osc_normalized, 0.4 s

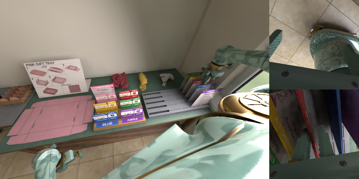R 253 -716 989, 0 0 -100, -93 37 0, 15. L 346 264 736, 0 0 -100, 0 -100 0, 110. Base. Head -32 48. Camera 113 -42 1434, 57 -35 -74, -53 -85 0

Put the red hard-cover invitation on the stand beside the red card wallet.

[0.005, 0.002, 0.047, 0.000, 0.000, 0.000, 1.00, 0.000, 0.000, 0.000, 0.000, 0.000, 0.000, -1.00, 0.000, 0.000, 0.000, 0.000, 0.000]
